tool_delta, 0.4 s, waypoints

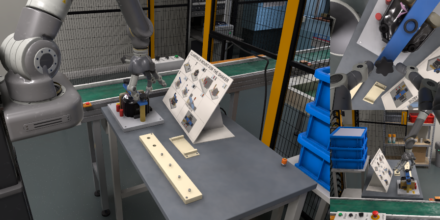R -94 538 1176, 0 100 0, 57 0 82, 46, tips 0 -36 176, 30 125 157, 0 33 178, -30 123 159. Camera 1489, 0 46 89, 100 -1 0

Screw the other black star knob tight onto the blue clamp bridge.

R500500500500500500474t500516497i500497503m500478495r500499500
